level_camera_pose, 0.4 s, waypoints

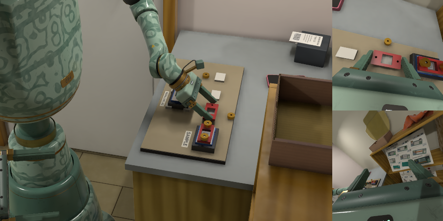R -205 687 659, 97 10 22, 17 37 -91, 110. L 147 1023 1319, 73 67 -16, -22 0 -98, 79. Base. Camera 1071, 0 62 79, 100 -1 0
R449672415597510522517537409110 L537756580573567484478500402079 B500500500

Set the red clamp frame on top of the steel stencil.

L528744585573567484478500402076
